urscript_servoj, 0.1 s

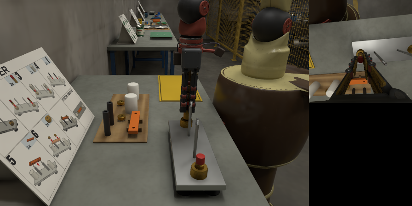R joints -17 -2 34 116 0 33 39, 417 115 114, 0 -1 -100, 37 93 -1, 18. Torso joints 255. Camera 731 699 410, -30 -86 -41, -94 33 0
servoj([-0.2889, -0.0389, 0.5857, 2.0270, -0.0071, 0.5674, 0.6786])
rq_move(220)
set_torso([0.255])

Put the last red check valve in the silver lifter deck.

servoj([-0.2912, -0.0326, 0.5934, 2.0266, -0.0089, 0.5520, 0.6822])
rq_move(235)
